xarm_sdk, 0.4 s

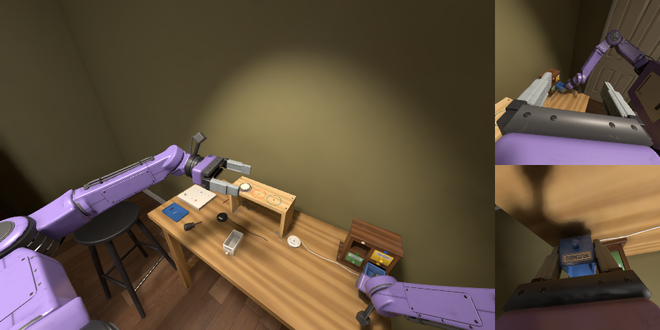R 588 -208 862, 57 -13 -81, 23 97 0, 59. L 456 226 1267, 17 -98 -12, -98 -17 0, 94. Base. Camera 131 41 1521, 78 40 -49, 45 -89 0
right.set_servo_cartesian([588.3, -208.3, 862.0, 179.8, 35.8, 166.7])
right.set_gripper_position(530)
left.set_servo_cartesian([456.4, 226.4, 1267.1, 179.2, -83.3, -79.1])
left.set_gripper_position(850)
base.move(0.0, 0.0, 0.0)

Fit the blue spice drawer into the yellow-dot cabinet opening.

right.set_servo_cartesian([601.7, -215.5, 867.4, 180.0, 32.0, 171.1])
right.set_gripper_position(439)
left.set_servo_cartesian([456.5, 226.7, 1267.0, 179.2, -83.3, -79.2])
